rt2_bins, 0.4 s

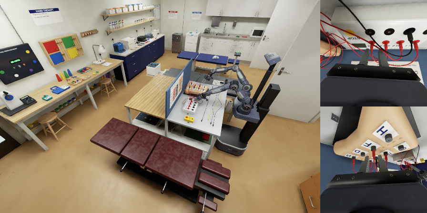R 688 -250 152, 47 47 -75, -72 69 -1, 26. L 694 234 122, 67 -4 -74, 11 99 4, 26. Base. Camera 474 1802 1270, 34 -69 -64, -90 -43 -2

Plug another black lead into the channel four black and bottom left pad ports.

0 109 112 142 95 143 141 195 108 154 153 159 161 96 194 128 128 128
